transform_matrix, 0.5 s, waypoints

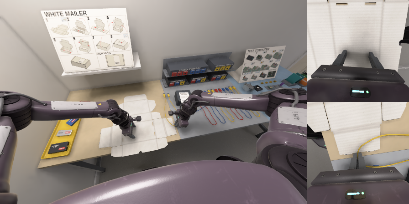R 407 -247 19, 2 18 -98, 99 -10 0, 3. L 426 52 17, -3 -21 -98, -99 16 0, 69. Base. Camera 129 -19 689, 60 -14 -79, -22 -98 0
right matrix: 0.102 0.995 0.022 0.407 0.979 -0.104 0.177 -0.247 0.178 0.004 -0.984 0.019; gripper: 0.003
left matrix: -0.153 -0.988 -0.029 0.426 -0.965 0.155 -0.211 0.052 0.213 -0.004 -0.977 0.017; gripper: 0.069
base: 0.000 0.000 0.000

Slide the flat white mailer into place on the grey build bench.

right matrix: 0.111 0.994 0.022 0.408 0.978 -0.113 0.178 -0.247 0.179 0.001 -0.984 0.034; gripper: 0.014
left matrix: -0.166 -0.986 0.019 0.402 -0.965 0.159 -0.210 0.052 0.203 -0.054 -0.978 0.044; gripper: 0.066
